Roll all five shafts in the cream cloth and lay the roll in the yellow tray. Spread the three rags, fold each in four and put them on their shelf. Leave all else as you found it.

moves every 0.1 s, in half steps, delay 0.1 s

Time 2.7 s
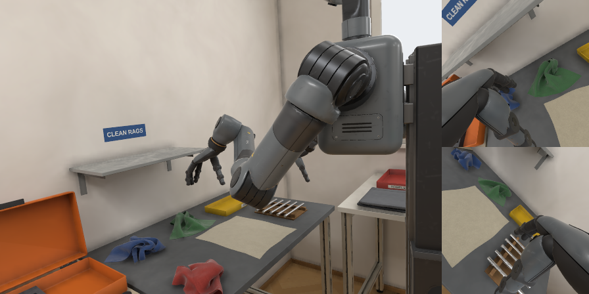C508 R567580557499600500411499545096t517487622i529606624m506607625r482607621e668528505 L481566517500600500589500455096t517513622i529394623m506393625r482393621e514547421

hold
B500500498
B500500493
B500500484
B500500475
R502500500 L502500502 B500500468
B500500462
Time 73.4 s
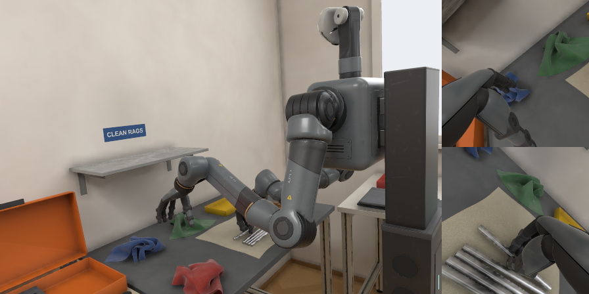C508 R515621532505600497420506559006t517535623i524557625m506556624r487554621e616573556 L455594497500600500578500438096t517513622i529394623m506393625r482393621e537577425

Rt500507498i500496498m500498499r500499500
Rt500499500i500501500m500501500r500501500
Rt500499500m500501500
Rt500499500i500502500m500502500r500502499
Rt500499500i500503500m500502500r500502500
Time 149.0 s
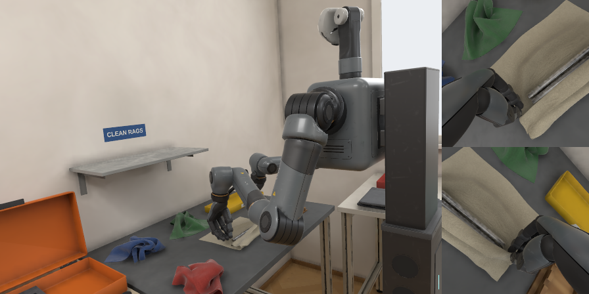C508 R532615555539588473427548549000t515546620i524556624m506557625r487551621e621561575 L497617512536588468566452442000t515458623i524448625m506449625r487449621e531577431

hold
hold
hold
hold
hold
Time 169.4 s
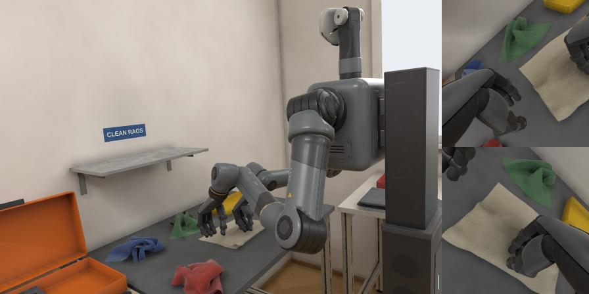C508 R515618530523596482425529560007t517535623i524557624m506559625r486559621e607569559 L487607500515598487577480439030t516476624i526430625m506430625r485430621e538573413

hold
hold
R500502500
Ri500502501
R502502498
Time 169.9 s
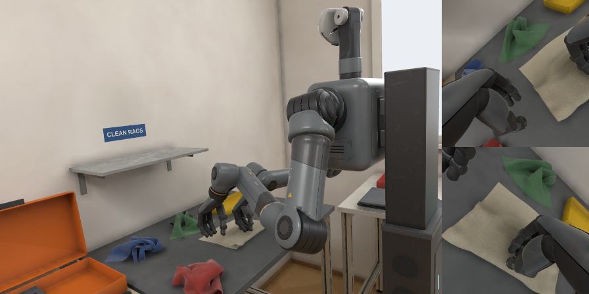C508 R515618530523596482425529560007t517535623i524558624m506559625r486559621e607569559 L487607500515598487577480439030t516476624i526430625m506430625r485430621e538573413

R506502494i500503501
R510502492
R512500491
R512500489i500503501
R512498489
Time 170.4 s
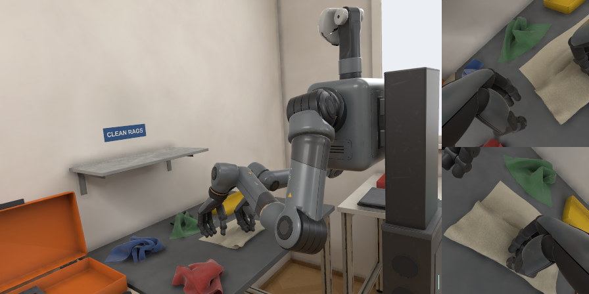C508 R518618528523596482425530560008t517535623i525560625m506559625r486559621e609570559 L487607500515598487577480439030t516476624i526430625m506430625r485430621e538573413

R512498489i500501500
R512498489i500499499
R514500489
R512500491i500499500
R512500491i500499500
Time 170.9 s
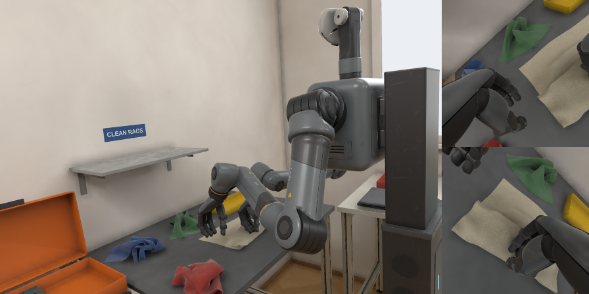C508 R521618525523596482425529560008t517535623i525560624m506559625r486559621e611571558 L487607500515598487577480439030t516476624i526430625m506430625r485430621e538573413

R512500489
R512500489
R508500494
hold
hold
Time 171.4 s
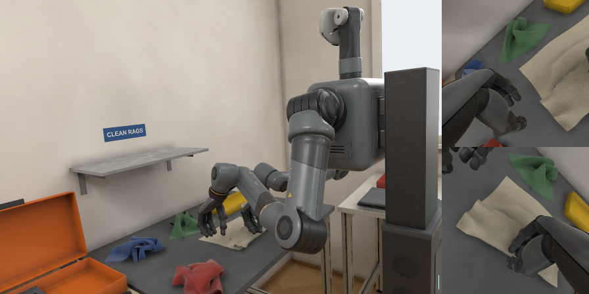C508 R524618523523596482425530560007t517535623i525559624m506559625r486559621e613572558 L487607500515598487577480439030t516476624i526430625m506430625r485430621e538573413

hold
R500482504502500500500 L498502508502500502500t501505500i500495500m500495500r500495500
R499464512502500502500t500496500i500503500m500503500r500503500 L495502520504500504500
R494464538506500508500t500491500i501509500m500509500r499509500 L495504530506500504500t500504500
R491474566510500510500t500486500i501514500m500513500r499509500 L492506538506500506500
R489484582509500512500t500487500i501513500m500512500r499513500 L488508546508500508500
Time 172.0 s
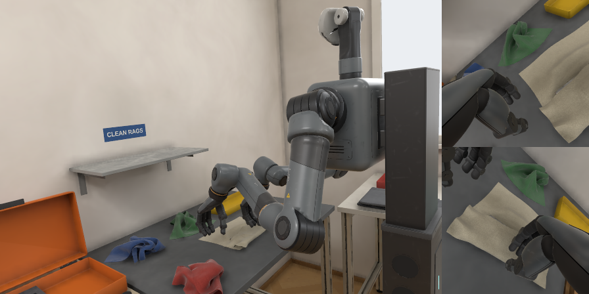C508 R522611531518597486424523561024t517527623i525567624m506567625r486566621e614570562 L486608506512599491577485438040t517481624i526425625m506425625r485425621e537575416

R486494585509500512500r499509500e524480539 L486512551510500510500
R486496587511500514500 L486516551509500512500
R486498587511500514500 L484518549509500512500
R486500585511500512500 L484520545510500510500
R484506585511500512500 L486522543510500510500
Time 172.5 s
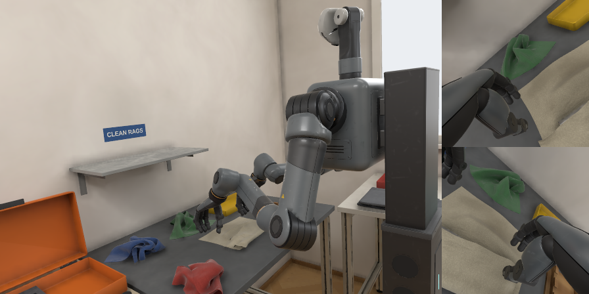C508 R517610557505600497422506562040t517518623i526575624m506575625r485575621e621565570 L480613521501600500578499437040t517481624i526425625m506425625r485425621e536577424

R483518579511500514500 L488526536508500510500
R483530567509500514500 L491526528508500508500
R490534544508500510500e508496504 L495524514
R495532518 L498518502
R498520504 L500510498
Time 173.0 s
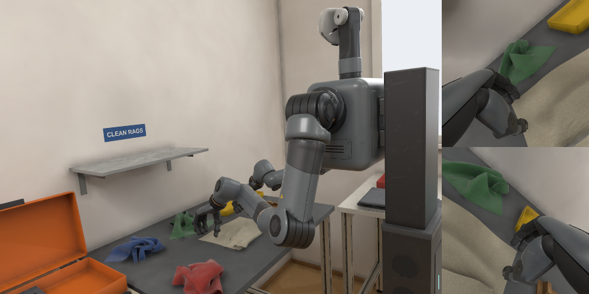C508 R514617570497600503422495562040t517518623i526575624m506575625r485575621e624563572 L478619527496600503578505437040t517481624i526425625m506425625r485425621e537578427

hold
hold
hold
R498504498 L500504502
R496510496 L498510504498500498500
R496510494 L496512504
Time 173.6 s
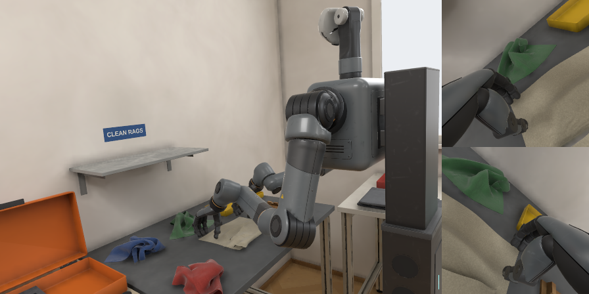C508 R513619570496600503422495562040t517518623i526575624m506575625r485575621e623564572 L478621527497600503578505437040t517481624i526425625m506425625r485425621e536578428

R498510496 L498510504
R500506498498500500500
hold
R500498500500500500500
hold
R500500500 L498502500
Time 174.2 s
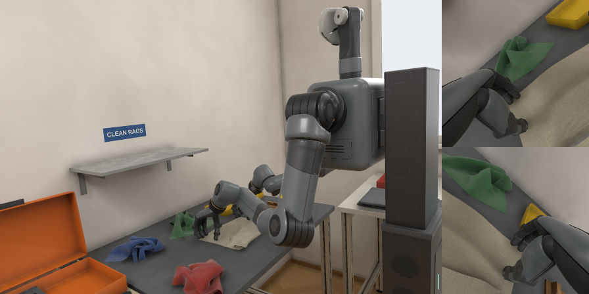C508 R513620569497600502422496563040t517518623i526575624m506575625r485575621e623564571 L478622527497600503578504437040t517481624i526425625m506425625r485425621e536578428

R500508500 L498508500
R500514500 L500514500
R500514500 L502514500
R500512500 Lt501500500
hold
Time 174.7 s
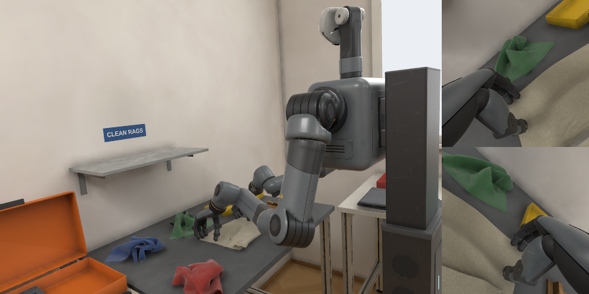C508 R513622569496600502422495563040t517519623i526575624m506575625r485575621e622565571 L478623527497600503578504437039t516481623i526425625m506425625r485425621e536578429

hold
R500512502
Rt501500501 L500512498t502501501
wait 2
L498512500t502502501
Lt503502500
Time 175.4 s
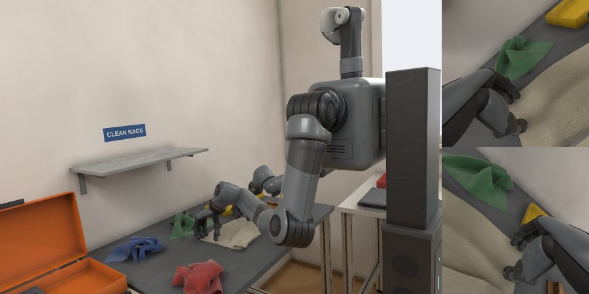C508 R513622569497600502422496562040t516519624i526575624m506575625r485575621e622565571 L478623527497600503578504437039t516481624i526425625m506425625r485425621e536578429

L500512500498498498500
R500512502496502494500 L500512500494498494500
R500512504492502490500 L498512502490500490500
R498510502494500492500 L498512502492500492500
Rt501499500m500501500 Lt499501500
